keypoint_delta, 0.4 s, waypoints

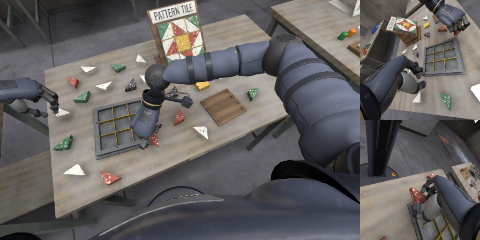R -97 542 226, 0 100 0, -48 0 -88, 18, tips 17 24 107, 17 69 108, 6 45 64, -10 42 57, -22 41 52. L -390 421 260, 0 100 0, -72 0 -70, 12, tips 16 -34 124, 24 -60 126, 7 -60 125, -10 -40 66, -21 -39 60. Base. Camera 611, 0 88 48, 100 0 0

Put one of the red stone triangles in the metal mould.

R417505531494499486509499512t501512496i501488495m500500499r500501499l500500499 L500500500t500500500m500499501r500500500l500500500 B500500500
